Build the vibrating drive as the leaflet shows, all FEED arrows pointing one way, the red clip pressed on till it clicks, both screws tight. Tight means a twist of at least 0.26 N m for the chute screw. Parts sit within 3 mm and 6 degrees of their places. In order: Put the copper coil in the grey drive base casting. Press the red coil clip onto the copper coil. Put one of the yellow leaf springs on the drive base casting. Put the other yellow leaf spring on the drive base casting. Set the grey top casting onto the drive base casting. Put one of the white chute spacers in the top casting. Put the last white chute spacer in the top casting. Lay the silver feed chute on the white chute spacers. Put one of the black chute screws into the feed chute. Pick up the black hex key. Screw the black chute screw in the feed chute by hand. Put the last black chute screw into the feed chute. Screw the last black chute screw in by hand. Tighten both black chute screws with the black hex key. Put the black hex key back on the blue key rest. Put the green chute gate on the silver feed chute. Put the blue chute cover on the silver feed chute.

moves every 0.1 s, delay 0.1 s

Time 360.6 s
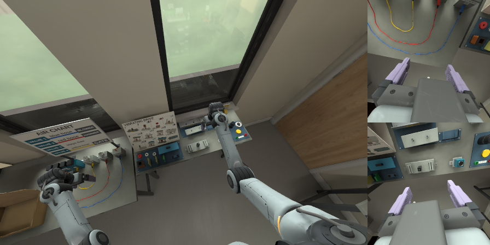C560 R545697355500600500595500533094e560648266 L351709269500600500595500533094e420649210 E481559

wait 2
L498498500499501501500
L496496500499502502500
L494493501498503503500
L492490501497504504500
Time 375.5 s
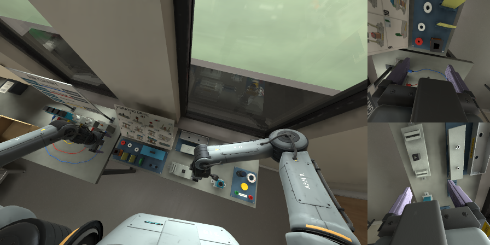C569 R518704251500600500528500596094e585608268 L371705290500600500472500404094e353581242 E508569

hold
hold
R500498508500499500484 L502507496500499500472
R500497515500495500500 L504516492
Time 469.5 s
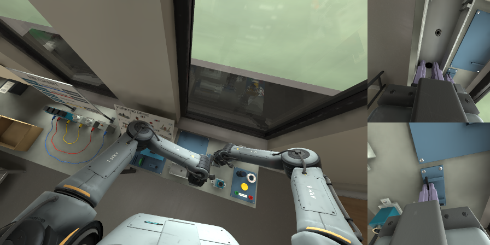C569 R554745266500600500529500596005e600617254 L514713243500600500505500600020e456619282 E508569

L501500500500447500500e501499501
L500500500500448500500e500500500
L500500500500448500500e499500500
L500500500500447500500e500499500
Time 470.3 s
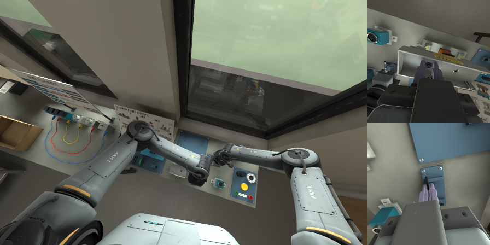C569 R554745266500600500529500596005e600617254 L514713243500600500400500501020e456620281 E508569

L500500500499447500500e500500500
L500500500499448500500e501499500
L500500500500448500500e502498501
L500500500500447500500e502498501
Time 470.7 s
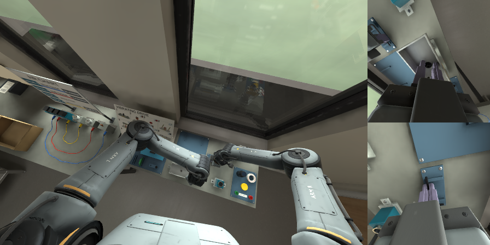C569 R555745266500600500529500596005e600617254 L514713243500600500430500428020e456619282 E508569

L500500500500447500500e499501499
L500500500500448500500e500500500
L500500500500448500500e500501500
L500500500499447500500e499501500
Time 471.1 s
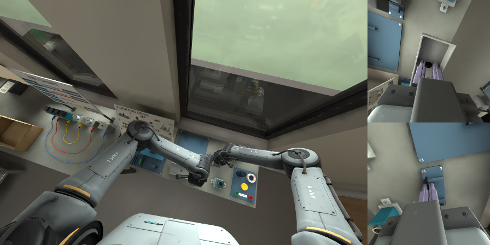C569 R554745266500600500529500596005e600617254 L514713243500600501503500400020e456620282 E508569

L500500500499451500500
L500500500500470500500
L500500499500490500500
hold
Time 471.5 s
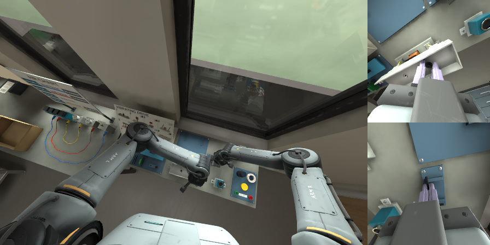C569 R554745266500600500529500596005e600617254 L514712243500600500557500418020e454622280 E508569

L500500501500500500500
L500500500500500500480
L499500500
hold
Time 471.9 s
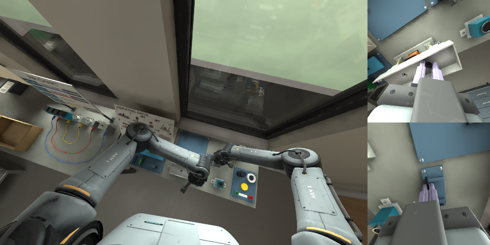C569 R555745266500600500529500596005e600617254 L514712243500600500557500418019e454622280 E508569

hold
L500500500500504500500
L500500500500522500500e506490505
L500500500500542500500
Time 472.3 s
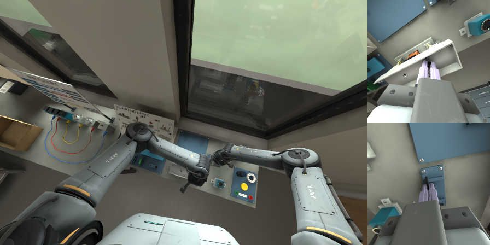C569 R555745266500600500529500596005e600617254 L514713243501600500544500410009e455620281 E508569

L500500500500551500500
L500500500501552500500e514481508
L500500500501552500500
L500500500500553500500
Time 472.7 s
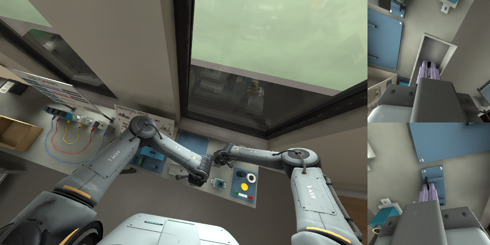C569 R555745266500600500529500596005e600617254 L514713243500600500468500405009e461612284 E508569

L499500500500553500500e507490503
L499500500500552500500e501499500
L500500499500552500500e502499500
L500500499501553500500e501500500
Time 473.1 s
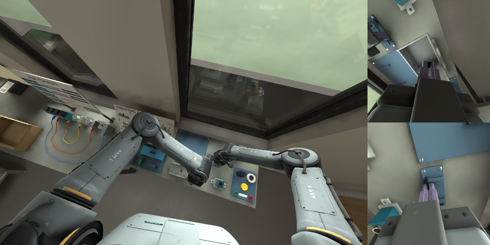C569 R555745266500600500529500596005e600617254 L514713243501600500409500458009e463609285 E508569

L499500499501553500500e499502499
L499500499500552500500e500499500
L499500499500552500500e500499500
L499500499500553500500e498502500
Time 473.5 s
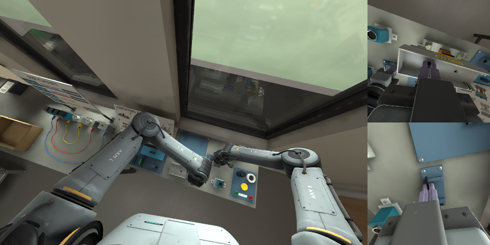C569 R555745266500600500529500596005e600617254 L514713243501600500407501536009e463609285 E508569

L499500499500553501500e501500500
L499500500500552501500e501500500
L499500500500552500500e498502500
L498500500500553500500e500499500
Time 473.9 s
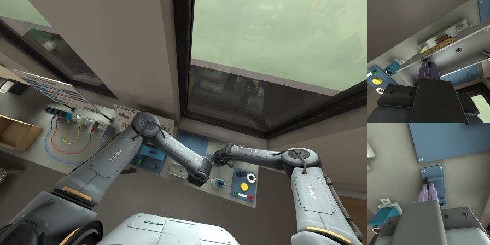C569 R555745266500600500529500596005e600617254 L514712243501600500461500592009e463609285 E508569

L498500500500553500500e501498500
L499501500500552501500e499502499
L499501500501552500500e501500500
L499500500501553500500e501500500
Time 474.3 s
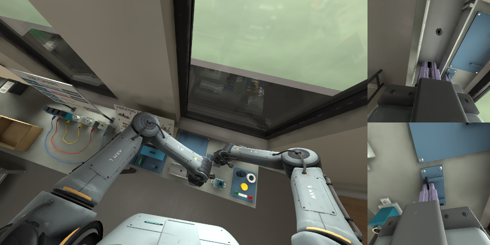C569 R555745266500600500529500596005e600617254 L514713243501600500540500592009e463609285 E508569

L498500500500553501500e499502499
L499500500500552501500e501499500
L499500501500552500500e501499500
L499500501501549500500e503496501
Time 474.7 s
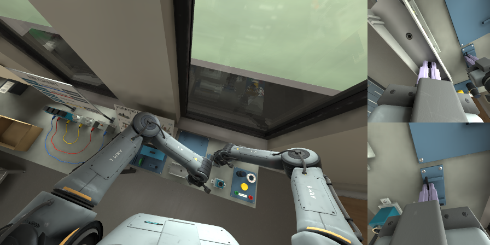C569 R555745266500600500529500596005e600617254 L514713243501600500594500535009e463609285 E508569

L499500501501530500500
L499500501500511500500
hold
hold
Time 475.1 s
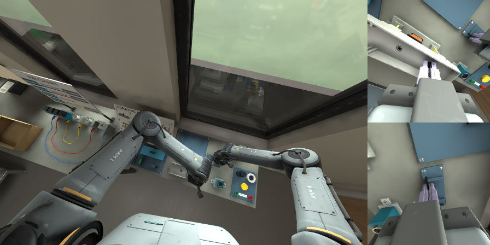C569 R555745266500600500529500596005e600617254 L514713243501600500600499508009e464608286 E508569

L499500501500499501511
hold
hold
L499500500501500500500
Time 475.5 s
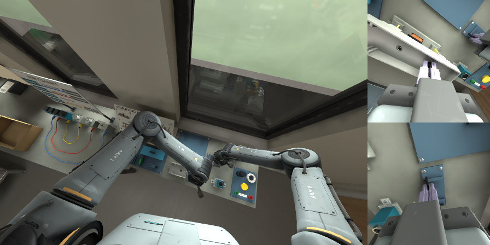C569 R555745266500600500529500596005e600617254 L514713243500600500600500508009e464608286 E508569

hold
hold
L501500500
hold
L500500500500496500500
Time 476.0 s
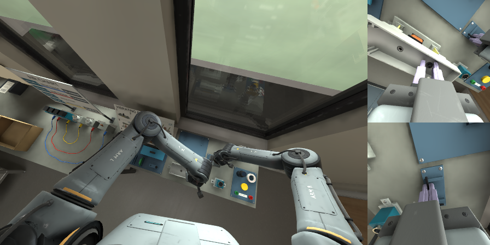C569 R555745266500600500529500596005e600617254 L514713243500600501600500508020e465608286 E508569

L500500500499478500500
L500500500499458500500
L500500500500449500500
L500500500500448500500
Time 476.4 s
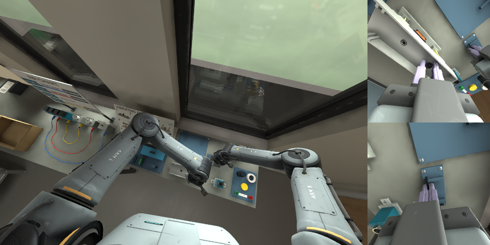C569 R554745266500600500529500596005e600617254 L514713243500600500587500549020e460613284 E508569

L500500500500447500500
L500501500500447500500
L500501500500448500500e494510495
L500500500500448500500e498504498
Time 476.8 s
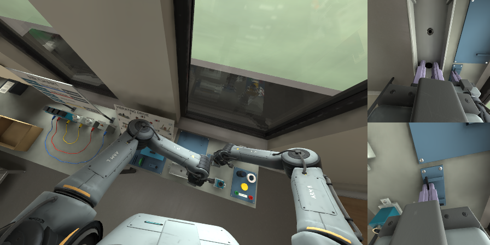C569 R555745266500600500529500596005e600617254 L513713243500600499524500597020e455620282 E508569

L501499500501448500500e500501499
L500500499500448500500e503497501
L500500500500448500500e501498501
L500500501500447500500e500500500
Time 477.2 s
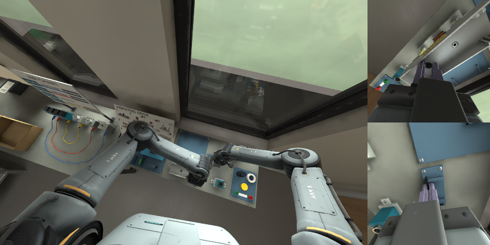C569 R555745266500600500529500596005e600617254 L514713243500600500448500585020e455620282 E508569

L500500500500447500500e500500500
L500500500500448500500e499502499
L500500499500447500500e500500500
L500500499499447500500e500500500
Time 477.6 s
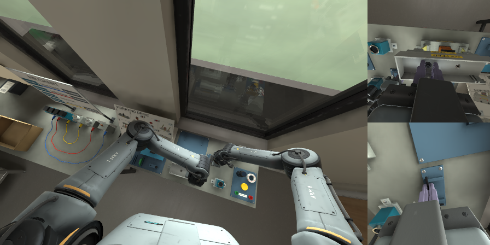C569 R555745266500600500529500596005e600617254 L514713243500600500402500521020e455620281 E508569

L500500500499448500500e500500500
L500500500500448500500e500500500
L500500500500447500500e499502499
L500500500500447500500e500500500
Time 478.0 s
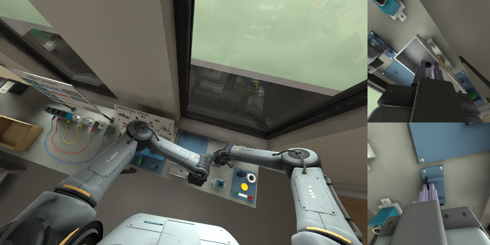C569 R555745266500600500529500596005e600617254 L514713243501600500417501444020e455620281 E508569

L500500500500448500500e502497502
L500500500500448500500e501499500
L500500500499448500500e500499500
L500500500499447500500e499501500
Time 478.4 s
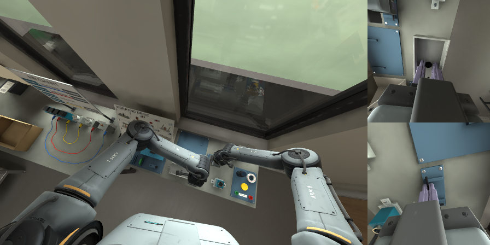C569 R555745266500600500529500596005e600617254 L514713243500600500483500401020e455620281 E508569

L500500501500447500500e500501500
L500500500500451500500
L500500500500470500500
L499501500500490500500
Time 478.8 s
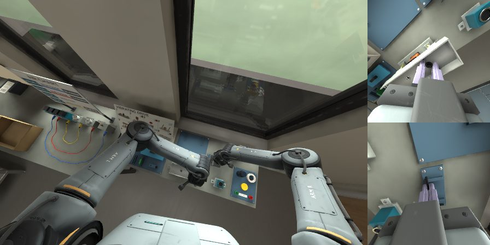C569 R555745266500600500530500596005e600617254 L514713243500600500554500416020e454622280 E508569

L500500500
hold
L500500499500500500480
L500500500
L501499500
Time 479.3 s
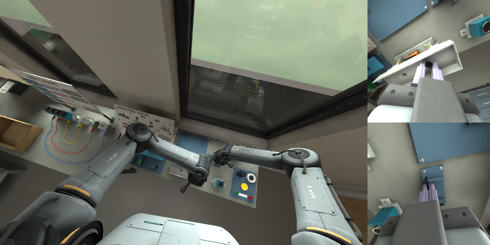C569 R555745266500600500529500596005e600617254 L514713243500600500557500418020e454622280 E508569

hold
L500499500500504500500
L500499500500523500500e506490506
L501499500500542500500
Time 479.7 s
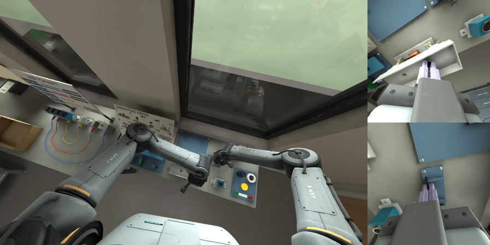C569 R554745266500600500529500596005e600617254 L514713243500600500551500414009e455620281 E508569

L500499500500551500500
L500499500500552500500e514480508
L501499499500552500500
L501499499500553500500
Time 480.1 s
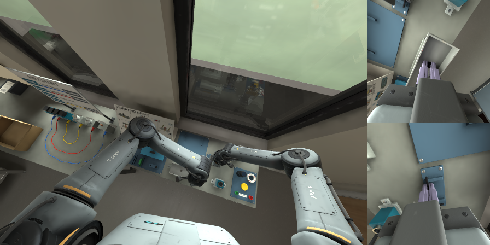C569 R555745266500600500529500596005e600617254 L514713243500600500477500403009e461612284 E508569

L500499499500553500500e508490503
L500499499500552500500e501498501
L500500499500552500500e501498500
L500500499500552500500e500499500
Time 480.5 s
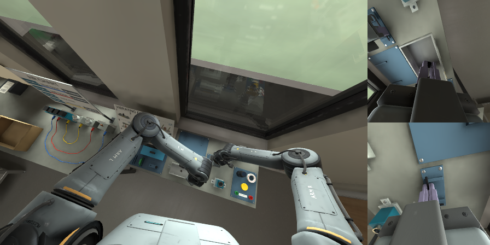C569 R555745266500600500529500596005e600617253 L514713243500600500414500449009e463610285 E508569

L500500499500553500500e498502500
L500500499500553500500e500500501
L500500499500552500500e499500501
L499500499500552500500e497502500
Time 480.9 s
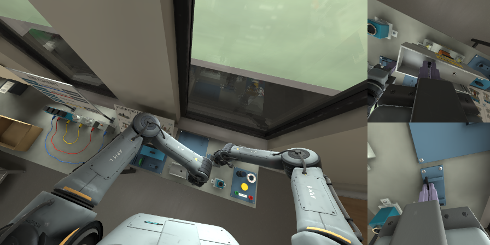C569 R555745266500600500529500596005e600617254 L514713243500600500404500527009e463610285 E508569

L499500499500553500500e500499500
L499500499500553500500e500499500
L499500499500553500500e498502500
L499500499500552500500e500499501
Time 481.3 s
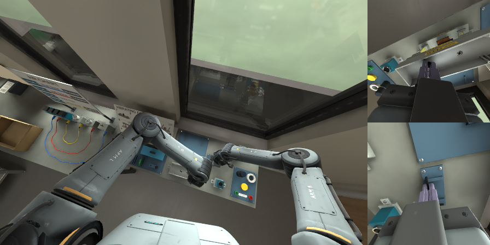C569 R555745266500600500529500596005e600617254 L514713243501600501453500588009e463610285 E508569

L499500499500552500500e500499500
L499500500500553501500e498502499
L499500500500553501500e500499501
L499500500500552500500e500499501
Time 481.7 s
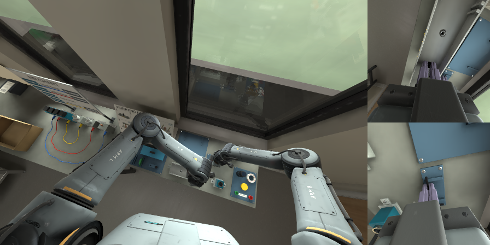C569 R555746266500600500529500596005e600617254 L514713243501600500531500595009e463610285 E508569

L499500500500552500500e498502500
L499500500501553500500e501499500
L499500500501553500500e501499500
L499500500500549500500
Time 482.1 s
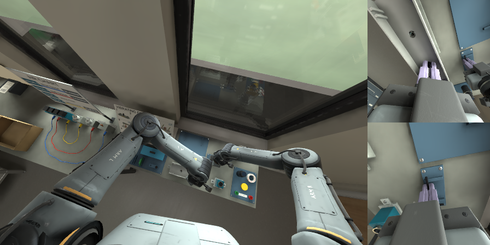C569 R555745266500600500529500596005e600617254 L514713243501600500590499543009e463609285 E508569

L499500500500530501500e504495501
hold
L499500500500501500500
hold
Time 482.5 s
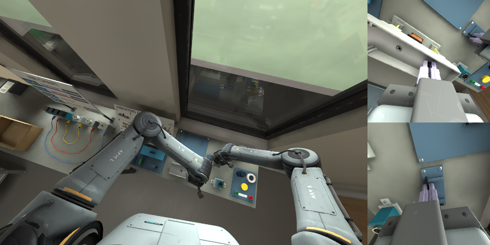C569 R555745266500600500529500596005e600617254 L514713243500600500600500508009e464608285 E508569

hold
L500500501500500500511
hold
hold
hold
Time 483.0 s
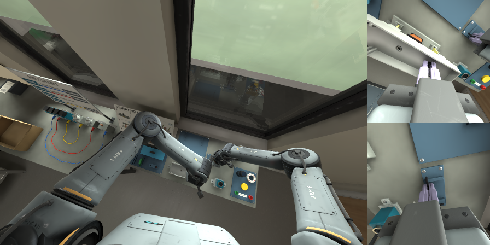C569 R555745266500600500529500596005e600617254 L514713243501600500600499508016e464608285 E508569

hold
L500500499
hold
hold
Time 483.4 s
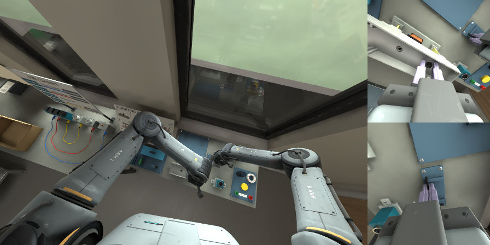C569 R555745266500600500529500596005e600617254 L514713243501600500600499508020e464608285 E508569

L500500500500496500500
L500500500500478500500
L500500500500458500500
L500500500500449500500
